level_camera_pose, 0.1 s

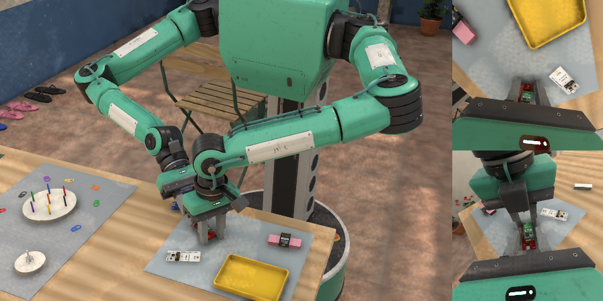R -59 690 840, 43 52 -74, -86 0 -50, 35. L -31 708 796, 0 100 0, -87 0 -50, 29. Camera 720, 0 52 85, 100 0 0
R485673460543552426414500450035 L492677449500600500413500450029

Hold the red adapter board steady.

R487674458543551426414500450035 L492677449500600500413500450019
